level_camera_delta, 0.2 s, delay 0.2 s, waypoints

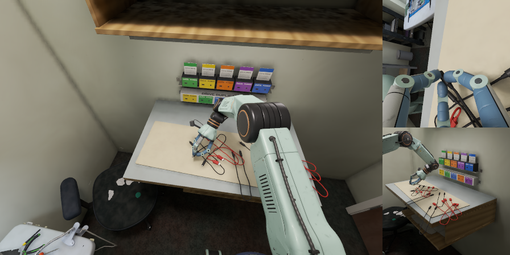R 25 671 404, -49 65 -58, 42 76 49, 11, tips 0 -19 146, 10 -1 143, -11 -1 144. Base. Head 8 50. Camera 1555, 0 77 64, 100 0 0

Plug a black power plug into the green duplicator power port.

R505480520504528497498t500500500i480498489m520498489 B500500500
